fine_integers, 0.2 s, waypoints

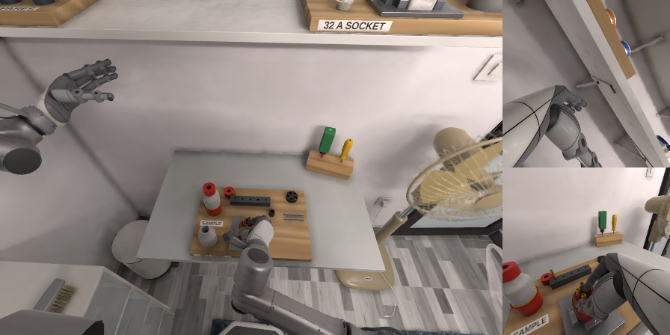R 459 62 119, 40 48 -78, 77 -64 0, 7, tips 16 34 134, 16 69 135, 7 47 80, -11 43 71. L 584 396 541, 43 -90 10, -90 -43 -3, 104, tips 9 10 133, 25 -112 135, 7 -113 135, -11 -113 131. Camera 130 12 818, 64 7 -77, 11 -99 0
45885,6170,11921,-24639,-11591,-8640,734,1589,3436,13407,1633,6864,13539,701,4715,7986,-1105,4311,7123,58361,39628,54061,14305,-9344,16133,10370,877,987,13310,2490,-11247,13484,650,-11253,13532,-1136,-11325,13128

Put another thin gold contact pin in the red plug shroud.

46331,6261,12974,-24500,-11801,-8629,1108,1591,3247,13406,1571,7265,13582,693,4698,7976,-1107,4310,7134,58364,39630,54069,14304,-9359,16140,10370,877,987,13311,2492,-11248,13484,650,-11251,13532,-1137,-11324,13128
